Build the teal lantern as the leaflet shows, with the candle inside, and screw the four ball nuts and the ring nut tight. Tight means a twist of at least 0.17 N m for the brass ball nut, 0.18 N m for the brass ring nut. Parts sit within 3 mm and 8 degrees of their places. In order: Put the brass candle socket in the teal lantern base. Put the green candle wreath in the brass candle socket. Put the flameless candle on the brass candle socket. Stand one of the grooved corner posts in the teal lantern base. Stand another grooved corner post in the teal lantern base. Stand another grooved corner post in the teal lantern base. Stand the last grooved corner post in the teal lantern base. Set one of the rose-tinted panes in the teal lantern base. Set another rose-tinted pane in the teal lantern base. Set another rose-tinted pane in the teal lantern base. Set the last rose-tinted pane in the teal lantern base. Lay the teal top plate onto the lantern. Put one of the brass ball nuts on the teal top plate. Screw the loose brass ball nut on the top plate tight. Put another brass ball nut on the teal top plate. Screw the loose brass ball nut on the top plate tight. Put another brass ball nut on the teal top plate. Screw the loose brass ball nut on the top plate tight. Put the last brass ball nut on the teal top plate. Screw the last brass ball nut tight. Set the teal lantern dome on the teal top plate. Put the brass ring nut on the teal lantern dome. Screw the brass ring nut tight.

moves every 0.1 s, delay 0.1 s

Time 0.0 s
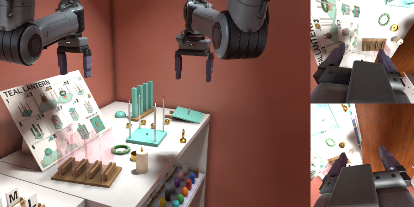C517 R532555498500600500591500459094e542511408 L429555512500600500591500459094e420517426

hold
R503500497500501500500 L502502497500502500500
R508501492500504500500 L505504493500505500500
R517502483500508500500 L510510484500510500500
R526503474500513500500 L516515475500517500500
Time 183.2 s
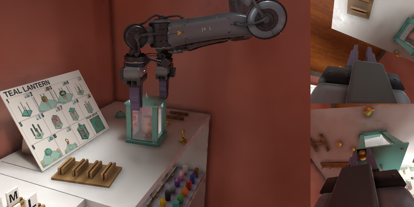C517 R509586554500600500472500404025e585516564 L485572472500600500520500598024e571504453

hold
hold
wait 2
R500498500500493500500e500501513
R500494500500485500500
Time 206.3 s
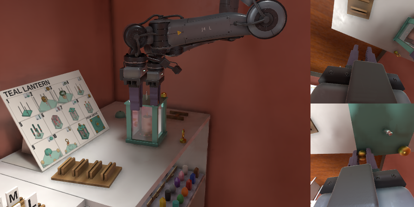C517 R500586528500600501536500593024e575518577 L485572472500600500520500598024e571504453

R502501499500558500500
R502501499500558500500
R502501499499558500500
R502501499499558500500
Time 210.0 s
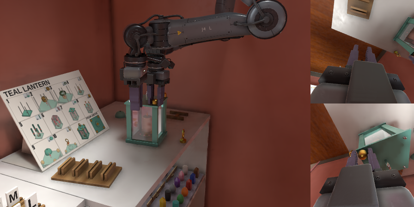C517 R500586528499600500409499542032e570518579 L485572471500600500520500598024e571504453

R500500500500443499500
R500500500500443499500
R500500500500444500500
R500500500500446500482
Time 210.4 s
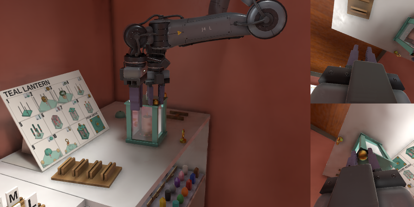C517 R500586528500600500410499456032e561516581 L485572471500600500520500598024e571504453

R500500501500461500500
R500500500500479500500
R501501500500491499500
hold
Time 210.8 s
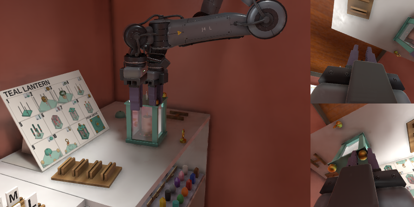C517 R500586528500600499443499418025e552514585 L485572472500600500520500598024e571504453

R500500500500500500500
hold
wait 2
R499500500500525500500e522506489
R500501500500549500500
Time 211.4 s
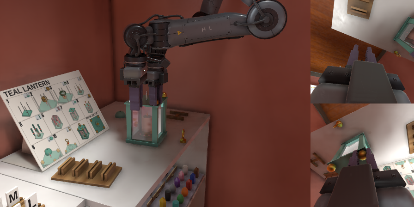C517 R500586528500600499440500420024e552514585 L485572472500600500520500598024e571504453

R500501500500557500500
R500501501500558500500
R501501501500558500500
R501501501500558500500
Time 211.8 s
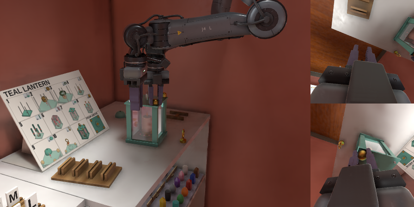C517 R500586528499600500400499494024e564517580 L485572471500600500520500598024e571504453

R501501501500559500500
R502501501500559500500
R502501501499558500500
R502501501499558500500
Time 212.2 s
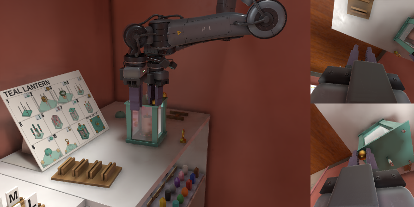C517 R500586528499600500433499574024e571518579 L485572471500600500520500598024e571504453

R502501500500558499500
R503501500500558499500
R503501500499557499500
R503501499499557499500
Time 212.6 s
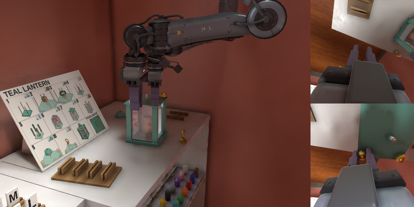C517 R500586528499600501515499599024e574518578 L485572472500600500520500598024e571504453

R503501499500558500500
R503501499500558500500
R502501499499558499500
R502501498499558500500
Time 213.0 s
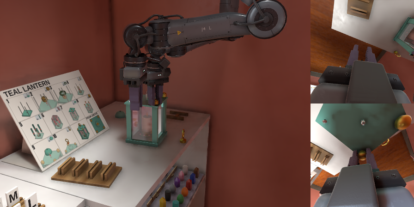C517 R500586528500600501586500551024e575518575 L485572472500600500520500598024e571504453

R502501498500558500500e499500490
R502501498499558500500
R501501498499558500500
R501500498500558500500
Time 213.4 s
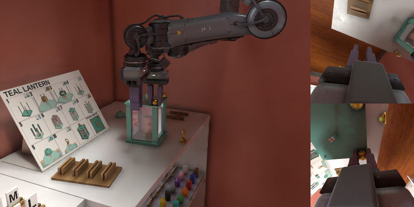C517 R500586529500600500597500477024e574517570 L485572472500600500520500598024e571504453

R501500498500558500500
R501500498499555500515e498496476
R500500498499540500508
R500500498499523500500e500497490
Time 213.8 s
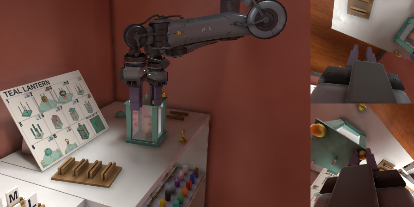C517 R500586528500600500538500408024e573516561 L485572472500600500520500598024e571504453

R500500499500511500500
hold
R500500500
hold
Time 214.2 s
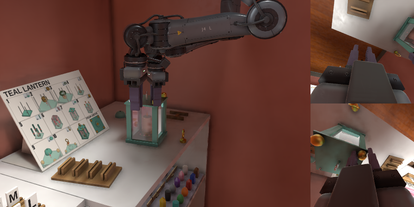C517 R500586528500600500525500403032e573516559 L485572472500600500520500598024e571504453

hold
hold
R500500500499475500500
R500500500500451500500
R500500501500444500500
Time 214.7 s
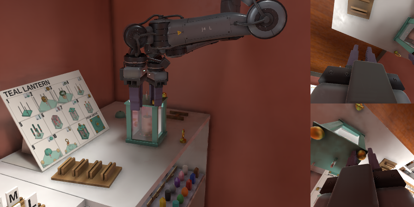C517 R500586528500600500549500413032e573516560 L485572471500600500520500598024e571504453

R500500500500442500500
R500499500500443500500
R500499501499444500500
R500499500499443500500
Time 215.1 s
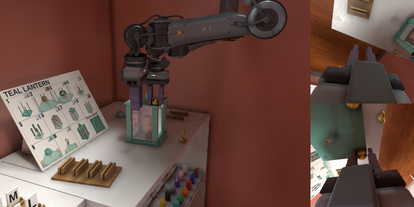C517 R500586528500600501596500472032e574517570 L485572472500600500520500598024e571504453

R501500500500443500500
R500500500500443500500
R499500500499444500500
R499500500499444500500
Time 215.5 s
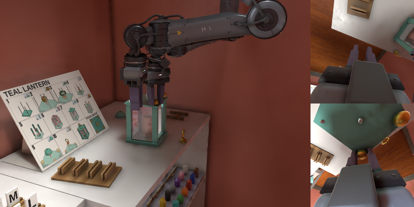C517 R500586528500600501575500566032e575518575 L485572472500600500520500598024e571504453

R500500500500443500500
R500500500500443500500
R500500500500443500500
R500500500500444500500
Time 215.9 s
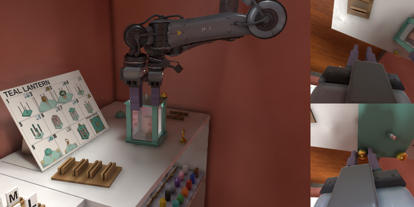C517 R500586528499600500496500600032e575518578 L485572472500600500520500598024e571504453

R500500500500444499500
R500500500500443499500e488499501
R500500500500443500500
R499500500500443500500
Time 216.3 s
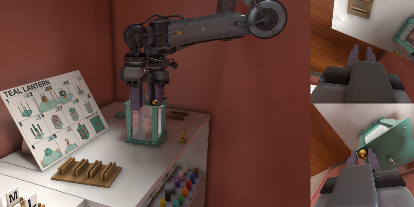C517 R500586528499600500420499561032e571518579 L485572471500600500520500598024e571504453

R500500499500444499500
R500500499500444499500
R500500500500443500500
R500500500500443500500
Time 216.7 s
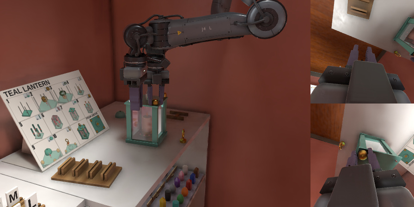C517 R500586528499600500403500477032e564517580 L485572471500600500520500598024e571504453

R500500501500446499482
R500500501500462499500e483496505
R500500500500479500500e495499501
R501501499500490500500
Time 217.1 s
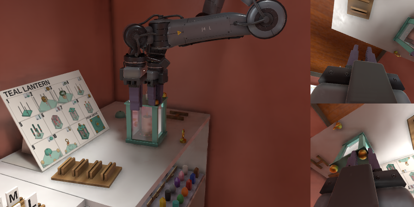C517 R500586528500600500440500420032e554515584 L485572472500600500520500598024e571504453

hold
hold
hold
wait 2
R499500500500525500500
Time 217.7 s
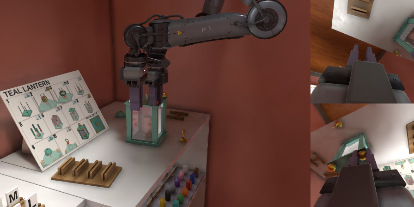C517 R500586528500600500444500417024e554515584 L485572471500600500520500598024e571504453

R499501500500550500500
R500501501500557500500
R500501501500558500500
R500501501500558500500
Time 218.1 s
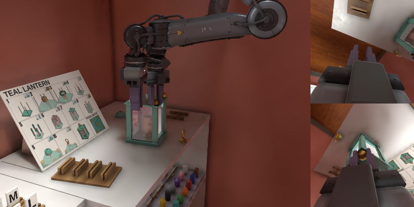C517 R500586528499600500407500462024e562517580 L485572471500600500520500598024e571504453

R501501501499558500500
R501501502499558500500
R502501501500557499500
R502501501500558499500
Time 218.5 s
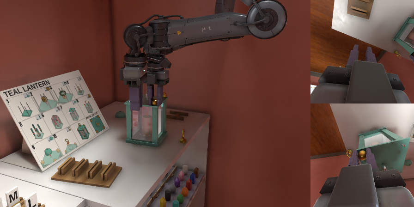C517 R500586528499600500412499548024e570518579 L485572471500600500520500598024e571504453

R503501501500558499500
R503501501500558499500
R503500500500557499500
R503500500499558499500
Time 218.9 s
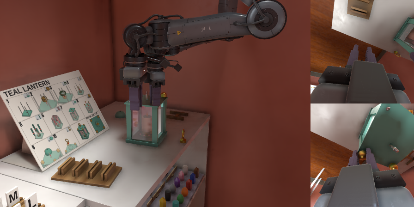C517 R499586528499600500471499596024e574518578 L485572471500600500520500598024e571504453

R503500499499558499500
R503500499500557500500
R503500499500558500500
R503500498499558499500
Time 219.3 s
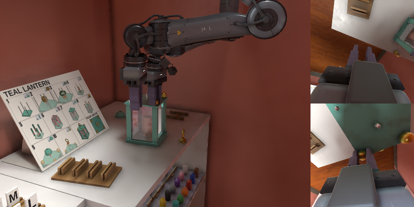C517 R500586528500600500556500583024e575518576 L485572472500600500520500598024e571504453

R503500498499558499500
R502500498499558500500
R502500498500558500500
R501500498500558499500
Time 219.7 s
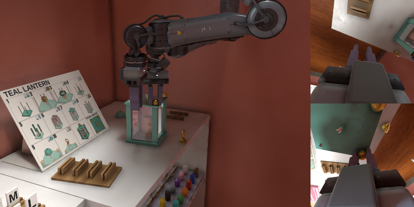C517 R500586529500600500600500499024e575518571 L485572472500600500520500598024e571504453

R501500498500558500500
R501500498500559500500e497496478
R501500499500556499500
R501500499500540499500e497497485
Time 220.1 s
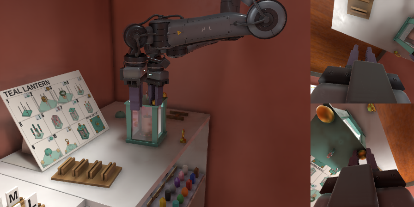C517 R500586528499600500571500429024e574516562 L485572472500600500520500598024e571504453

R501500499500524499500
R502500499500512499500e499500500
R501500499500504500500
hold
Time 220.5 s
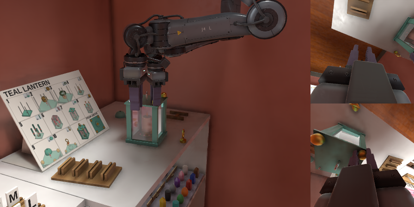C517 R500586528500600500526500403024e573516558 L485572472500600500520500598024e571504453

hold
R501500499500500500515
R501500499500500500508
hold
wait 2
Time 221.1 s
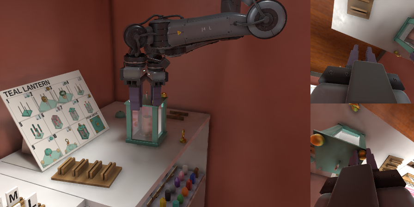C517 R500586528500600500525500403024e573516559 L485572472500600500520500598024e571504453

hold
hold
hold
R500497500500495500500
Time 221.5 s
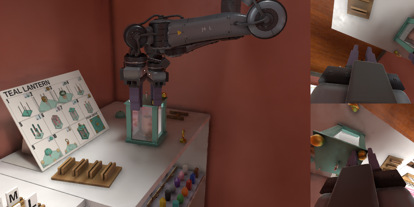C517 R500586528500600500525500403032e573516558 L485572472500600500520500598024e571504453

R499492500500488500500
R499485501500478500500
R500480500500468500500
R501478502500463500500
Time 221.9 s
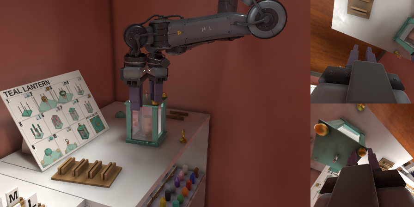C517 R500582528500600500543500410032e570517565 L485572471500600500520500598024e571504453

R501478504500461499500
R504483515500460499500
R508489527500460500500
R512495539499461500500
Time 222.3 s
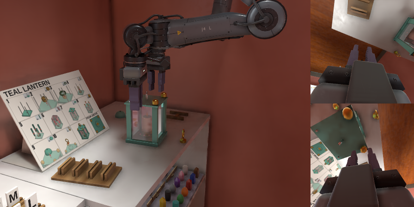C517 R501573533500600501590500457032e566517581 L485572471500600500520500598024e571504453

R513498547499461500500
R514500550500461500500
R514500549500460500500
R514500549500460500500
